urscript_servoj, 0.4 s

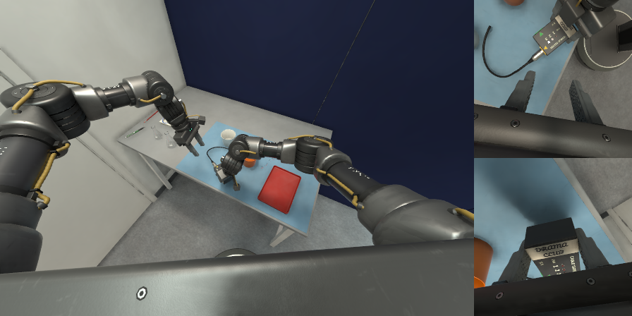R joints 61 4 -91 76 -62 -37 119, 522 22 887, 26 16 -95, -52 86 0, 60. L joints 88 22 -100 78 -68 15 -143, 575 133 1054, -10 -30 -95, -94 33 0, 50. Torso joints 900. Base. Camera 124 -5 1587, 59 -4 -81, -6 -100 0
servoj([1.0719, 0.0666, -1.5882, 1.3215, -1.0846, -0.6443, 2.0796]) # right
rq_move(116) # right
servoj([1.5425, 0.3924, -1.7418, 1.3548, -1.1942, 0.2705, -2.4886]) # left
rq_move(139) # left
set_torso([0.900])
set_base([0.000, 0.000, 0.0000])

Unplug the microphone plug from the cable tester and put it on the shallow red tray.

servoj([1.2418, 0.1029, -1.5732, 1.4916, -1.2292, -0.5044, 2.1237]) # right
rq_move(139) # right
servoj([1.5423, 0.3916, -1.7417, 1.3554, -1.1941, 0.2693, -2.4874]) # left
set_base([0.000, 0.000, 0.0002])
